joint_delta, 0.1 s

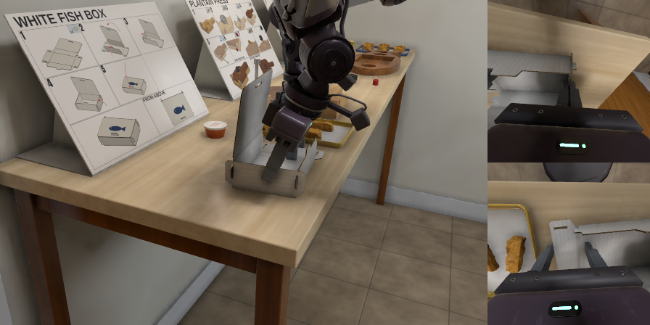R joints 34 42 -61 97 -78 -39 138, 383 -173 13, 0 3 -100, 14 99 3, 62. L joints 64 19 -104 98 -62 -46 154, 411 14 38, 34 -2 -94, 14 99 3, 1. Torso joints 873. Base. Camera 337 664 342, 16 -90 -40, -98 -19 2

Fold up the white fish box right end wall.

R518500474502516514506498 L499495501496494499504499 T499 B500500500
